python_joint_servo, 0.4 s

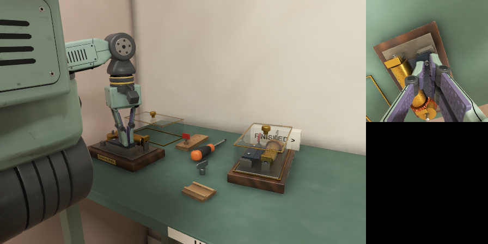R joints -84 99 77 111 76 99 90, 624 205 896, 0 0 -100, -87 49 0, 7. Torso joints 594. Base. Camera 80 -282 1143, 84 47 -28, 48 -88 -3
arm.servo_j([-1.460, 1.735, 1.343, 1.934, 1.334, 1.726, 1.573])
arm.gripper.move(0.007)
torso.move(0.594)
base.move(0.000, 0.000, 0.000)

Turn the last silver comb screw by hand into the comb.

arm.servo_j([-1.445, 1.722, 1.332, 1.934, 1.344, 1.740, 2.409])
arm.gripper.move(0.000)
